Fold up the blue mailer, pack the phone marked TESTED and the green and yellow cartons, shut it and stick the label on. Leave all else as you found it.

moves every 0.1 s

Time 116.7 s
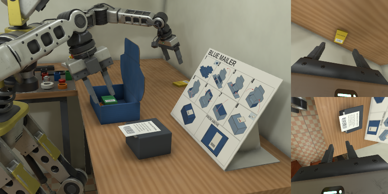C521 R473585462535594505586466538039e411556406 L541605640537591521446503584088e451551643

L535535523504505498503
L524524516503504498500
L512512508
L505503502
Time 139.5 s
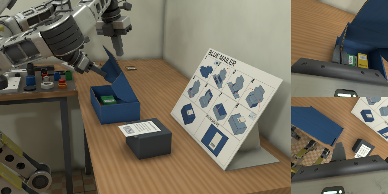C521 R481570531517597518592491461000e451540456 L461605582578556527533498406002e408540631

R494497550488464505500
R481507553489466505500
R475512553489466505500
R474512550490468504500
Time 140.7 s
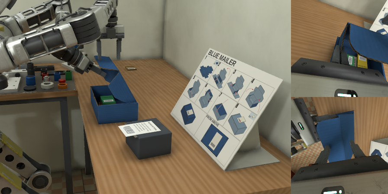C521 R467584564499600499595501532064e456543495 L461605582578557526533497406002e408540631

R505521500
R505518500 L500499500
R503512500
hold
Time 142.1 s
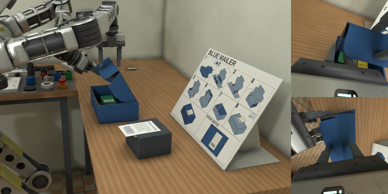C521 R468591564500600500595500532059e457546494 L459605582577559526534498406025e408540630

R499508498 L475506501493502512494e483491517
R500506498500501500500 L483505523488505514500e456496544
L495504539483508515491e434504559
L508506538480509516500
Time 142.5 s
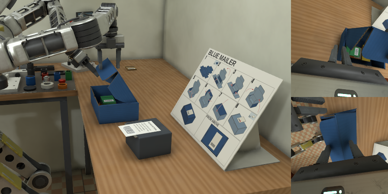C521 R467593564499600500595501531059e457546493 L453607592564577507527486405014e392539646

L522506531479510516495
L537508524479510515500
L545508519480510514500e510525503
L545508514481509514500e524530496
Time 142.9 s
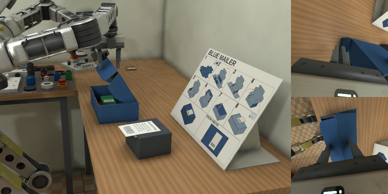C521 R467593564499600500595501531059e457546493 L467610601546586479521466408007e384546653

L540509511482508513493
L536509503483508512500
L531510494484508512500
L527510486484508511500
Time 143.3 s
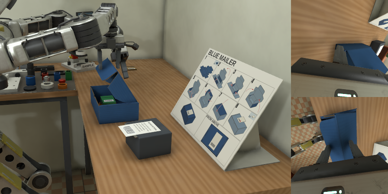C521 R467593564499600500595501531059e457546493 L484615601523583449519445418000e399559646

L522512476484508511500
L518514468485507511500
L512514464486506510500
L505513466489504508500
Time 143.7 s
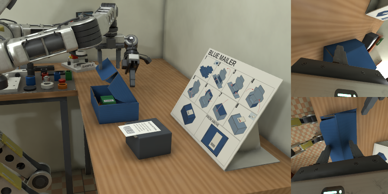C521 R467593564499600500595501531059e457546493 L490620587504572431520432430000e415570628

L498512471493503505500
L492509479497501502500
L491506487499500501500
L494503495
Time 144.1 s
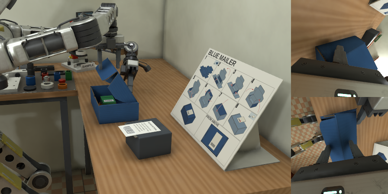C521 R467593564499600500595501531059e457546493 L487623579500569427522429433000e416574625

hold
hold
hold
R497508498501500497497
R493516497502500495500
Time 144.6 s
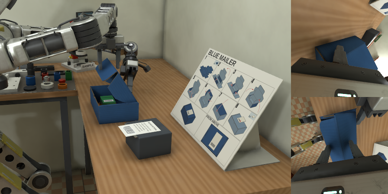C521 R466594564501600500595499532056e457546493 L487624579500569427522429433000e416574626

R492521496503501493500
R494523496503501492503
R496523497503501492500
R497522498502500493500
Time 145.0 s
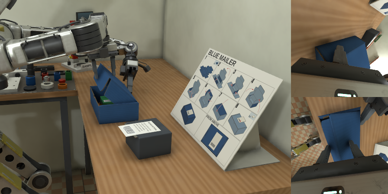C521 R463602563511599504594488531060e458548489 L487623579500569427522429433000e416574626

R499520498502500494500
R499519498502501495500
R499517498
R499515498499500500503
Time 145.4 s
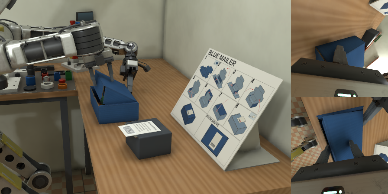C521 R461608563518598507593481530060e459550487 L487623579500569427522429433000e416574626

R500513498498500503500
R500512498497500506506
R499510498497501508500
R498510498497501509503
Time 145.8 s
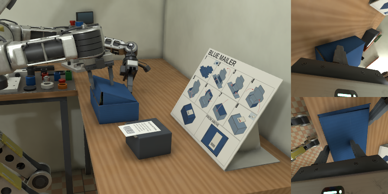C521 R460611562512599504594487531066e459553488 L487623579500569427522429433000e416574626

R497510497496500511500
R497508497496500511500
R498509497495501512500
R499509498496501511500
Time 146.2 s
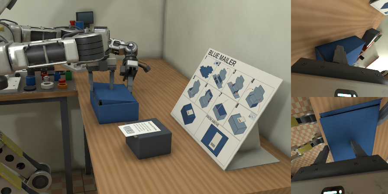C521 R459614562499600500595501531070e459556490 L487624579500569427522429433000e416574626

R500509498497500507500
R501508499
hold
hold
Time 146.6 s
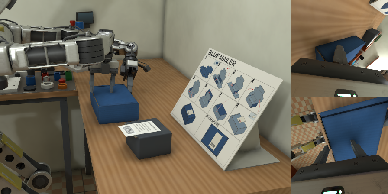C521 R459617562491600497594510531070e460558492 L487624579500569427522429433000e416574626

hold
R502478498 L508479509
R505456496501500499497 L515459518502502497500
R519455487506498492500 L509455529509507488500
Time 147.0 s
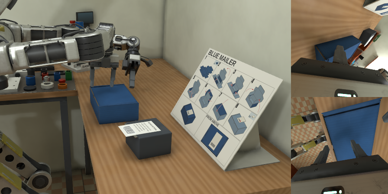C521 R460608561491600497594509532067e459554491 L490615583500569428520429432000e418570623

R535472477510496485497 L498466536516513481500
R546490471512495480500 L493478541521516476500
R550501469514494478497 L491486539522517473500
R552506468514493477500 L491489538522518472500e466478536
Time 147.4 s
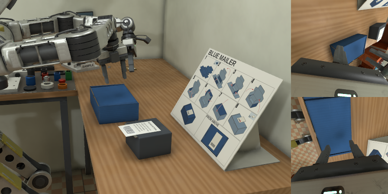C521 R475601551514598512591483537061e458552470 L488605597510583445488447416000e409558636

R548506470513493478500 L491490538522518472500
R529504481508496486500 L491489538523518473500
R510501494503499495500 L492489535521516475500
L495493522513510484500
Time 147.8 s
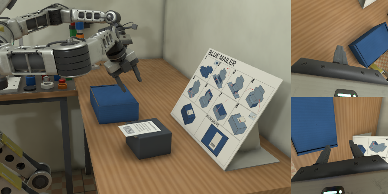C521 R491602541536589528580455539061e455556455 L485599615539587470448494415000e393552649

hold
hold
hold
B499500501
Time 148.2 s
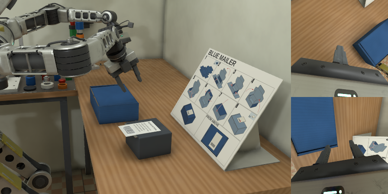C521 R490603541536589528581455538061e455556456 L484599617542586473445500416000e391552651

B490500505
B475500513
B461499520
B456499522
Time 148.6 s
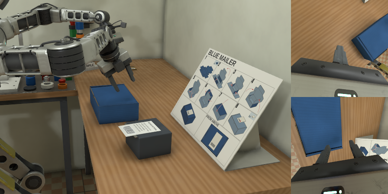C521 R481603543535589529579455541061e449556456 L473599618543587474448500415000e379552649

B462499519
B476500513
B490500501
B493500484
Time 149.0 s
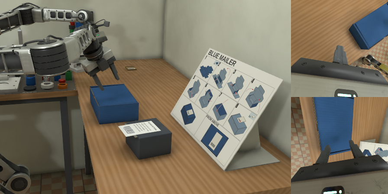C521 R469602544534589530578455544061e440556456 L458599618544586475451500413000e363552646

L501501500500501500500 B487500466
R499499497 L500499498 B478501450
L500498498 B473502440
B470502436
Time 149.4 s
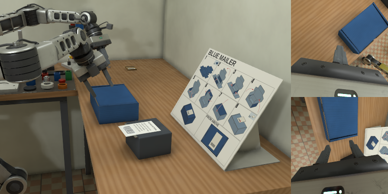C521 R465603527537589526582455535061e422556440 L462599602541586470441500419000e372552638

R500500500 B471501438
R500500500 B475501447
B482501461
R501501502 B491501480
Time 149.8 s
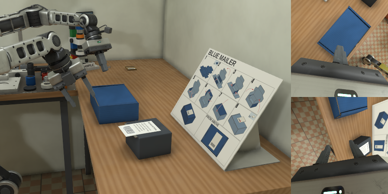C521 R451602500542589519587455520061e397556424 L462599575535586464428500431000e379552628

L500501502
R501501502
hold
hold
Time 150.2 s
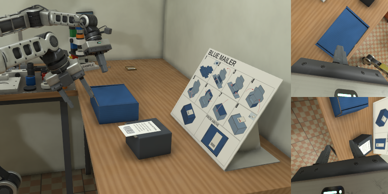C521 R451603499542589519587455519061e396556424 L462599574534586463427500432000e379552628

hold
R503500497500500498500
R517502482502498489500
R532504466504496480500
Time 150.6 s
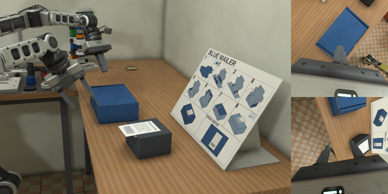C521 R454603497547586520584449519061e394557421 L462599574534586463427500432000e379552628

R540505457505496475500
R540504457505496474500
R537503459505496475500
R533502462504496478500
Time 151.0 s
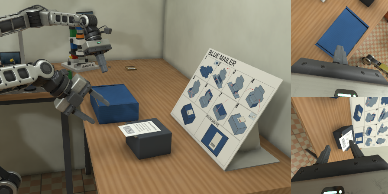C521 R470605478573562529559421519061e382566408 L462599574534586463427500432000e379552628

R521501475503497485500
R510500489501499493500
R503499497
R501499499500500499500
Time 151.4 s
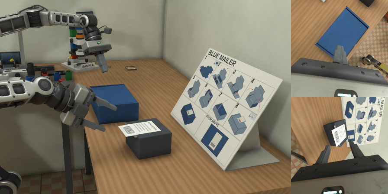C521 R476605471580551532547414519061e379569406 L462599574534586463427500432000e379552628

R500500500
hold
R502502502
R511509505
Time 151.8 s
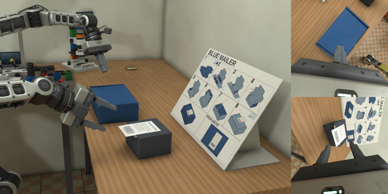C521 R476605471580550532546413519061e379569406 L462599574534586463427500432000e379552628

R520517509
R522518510e519505516
R520514508500501500500
R517510507
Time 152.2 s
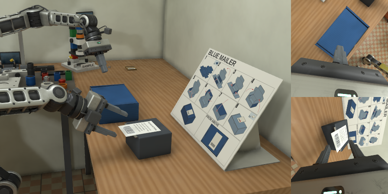C521 R484611475580550532546413519061e386571412 L462599574534586463427500432000e379553628

R514509506
R509506503
hold
hold
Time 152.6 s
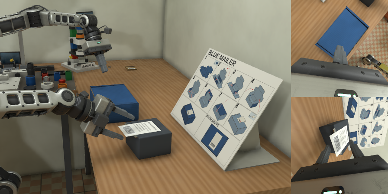C521 R489615476581550532546413519061e389573415 L462599574534586463427500432000e379552628

R500499500500500500460
R500499500500500500460
R500500500500500500460
R500500500501500500479
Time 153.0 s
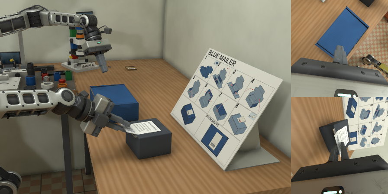C521 R489614476581550532546413519008e389573415 L462599574534586463427500432000e379553628

hold
hold
hold
hold
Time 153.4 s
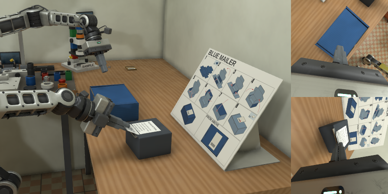C521 R489614477581550532546413518000e389573415 L462599574534586463427500432000e379553628

hold
hold
R500502499
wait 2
R501493500500500501500
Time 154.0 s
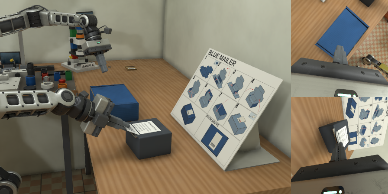C521 R489614477581550532546413518000e389573415 L462599574534586463427500432000e379553628

R501485500
R502477501
R502475501
R502469501
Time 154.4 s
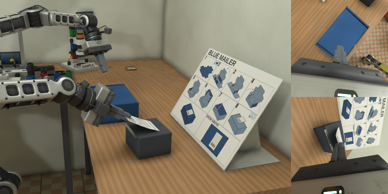C521 R490605477580550532547413518000e389569415 L462599574534586463427500432000e379553628

R502463501e501480500 Le500499500
R503458501
R503460502
R501475501
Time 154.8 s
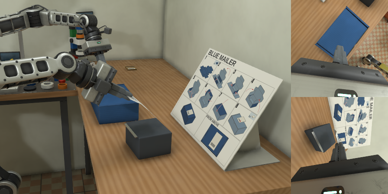C521 R491588477580550532547413518000e390561415 L462599574534586463427500432000e379552628

R500491500
hold
hold
R493502524 L514500503
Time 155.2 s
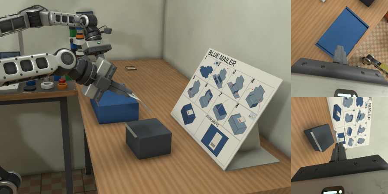C521 R491587477581550532547413518000e390560415 L462599574534586463427500432000e379552628

R485504548500501500500 L528500506
R482505561500502500500 L531501506
R482505559e521500529 L526501505
R482504559500501500500 L519500504
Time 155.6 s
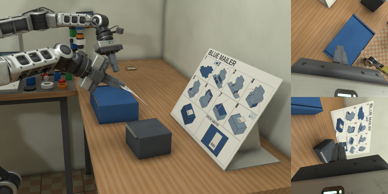C521 R484589500581550530547414517000e397561425 L473599576534586463427500432000e387554620

R482504558500501500500 L513500503
R482505558500502500500 L507500502
R482504558
R482504559500501500500e515499547
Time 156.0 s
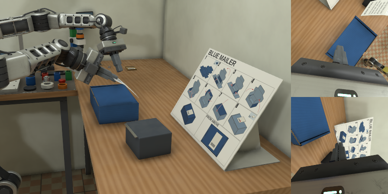C521 R476591528582550528548414516000e406562442 L477599577534586463427500432000e389555617

R482504558500501500500
R483504553
R485504547500501500500 L500499500
R490503532
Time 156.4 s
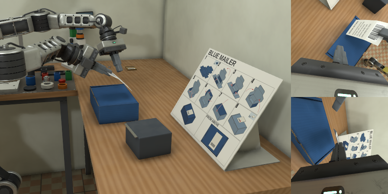C521 R470593548582550527548414516000e410562462 L477599577534586463427500432000e389555617

R494501518
hold
hold
hold
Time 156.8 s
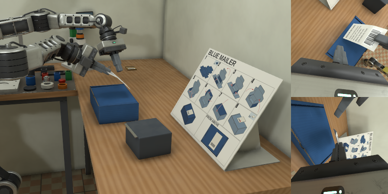C521 R468593552582550527548413516000e410563466 L477599577534586463427500432000e389555617

R500500500
R500502501500501500500
R499513501500502500500 L501500500500502500500
R499523501500503500500 L502500501500504500500
R499522501
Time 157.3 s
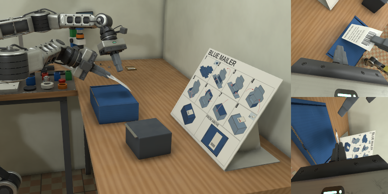C521 R468598552583550525548414514000e410565468 L477599577533586462425500434000e389556616

R499516501500501500500 L501501497
R494516499 L503501483
R490519497 L507503468
R489521496 L509509459
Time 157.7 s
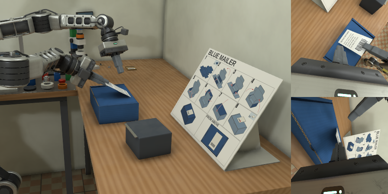C521 R466605552583550524548414514000e410569468 L479600570533586462425500434000e392556612

R491521497 L510516459
R494521498 L508524467
R496518498 L506529477
R498511500 L503527489
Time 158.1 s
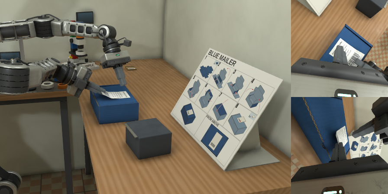C521 R463613551583550524548413514000e410574467 L482607557533587462425500434000e397560602

L501522496
L500516500
L500512501
L500506501
